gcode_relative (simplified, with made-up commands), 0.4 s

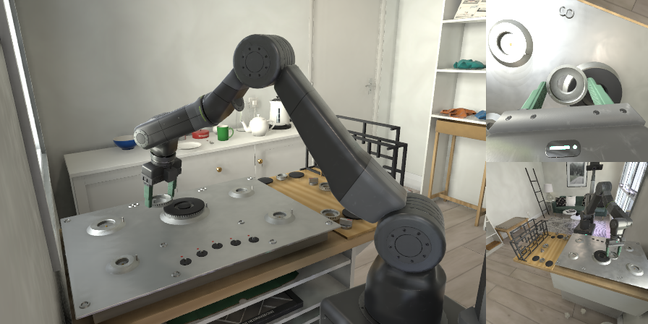R 626 372 112, 23 12 -97, 49 -87 1, 75. Base. Camera -372 528 519, 88 -38 -30, -40 -91 -4

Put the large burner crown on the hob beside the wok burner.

G91 G1 X12.9 Y96.4 Z-1.0 A0.0 B-0.1 C3.4 S63.3
